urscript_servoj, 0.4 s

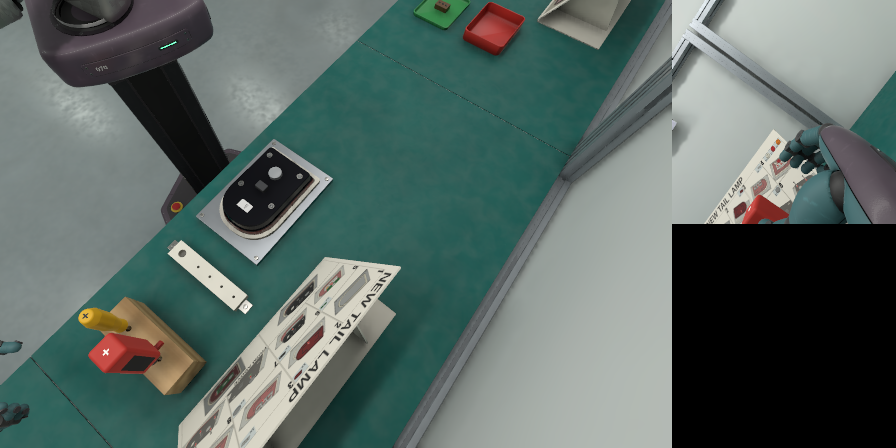R joints 60 93 16 44 -102 -93 135, 568 -303 230, 20 97 14, 97 -22 11, 65, tips 15 7 124, 21 86 125, 4 87 125, -13 87 122, -27 89 109. Torso joints 825. Base. Camera 773 98 753, -34 18 -92, 47 88 0
servoj([1.0430, 1.6254, 0.2867, 0.7594, -1.7874, -1.6272, 2.3592])
rq_move(83)
set_thumb([0.015, 0.007, 0.124])
set_index([0.021, 0.086, 0.125])
set_middle([0.004, 0.087, 0.125])
set_ring([-0.013, 0.087, 0.122])
set_little([-0.027, 0.089, 0.109])
set_torso([0.825])
set_base([0.000, 0.000, 0.0000])

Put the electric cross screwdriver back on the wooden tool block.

halt
